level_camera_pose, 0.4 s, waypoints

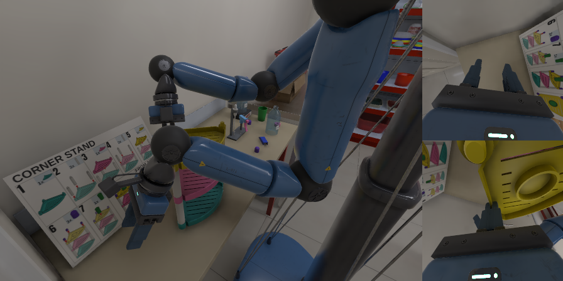R -117 334 476, 8 88 -47, 98 0 17, 2. L -174 407 261, -44 86 -24, -49 0 87, 48. Base. Camera 1460, 0 54 84, 100 0 0
R471584369508588453598500517002 L456602315456586476451500587048 B500500500

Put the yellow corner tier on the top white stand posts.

R471584369508588453598500517026
